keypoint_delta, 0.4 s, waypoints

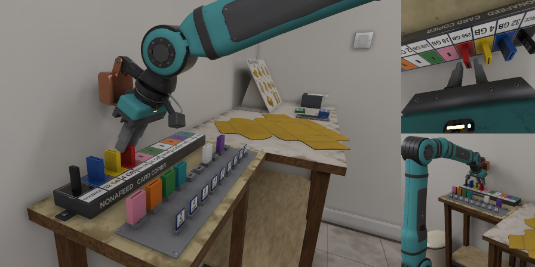R -153 182 512, -45 87 22, -44 0 -90, 25. Camera 258, 1 29 96, 100 -4 0

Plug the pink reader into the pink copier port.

R496469470529499519508499532
